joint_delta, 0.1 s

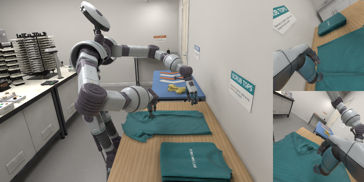R joints 69 70 -90 127 98 -32 -46, 414 -137 145, 3 21 -98, 10 97 21, 46, tips 21 24 153, 30 91 154, 6 91 154. L joints 90 37 -101 88 91 -40 -21, 726 48 147, 5 6 -100, -37 93 4, 38, tips 21 -29 153, 30 -87 155, 5 -87 154. Torso joints 558. Base. Camera 482 -1335 763, -13 93 -35, 99 12 -7

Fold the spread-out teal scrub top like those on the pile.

R514505519452561465446501t500500500i500500500m500500500 L494543501564502508491501t500500500i500500500m500500500 B500500500
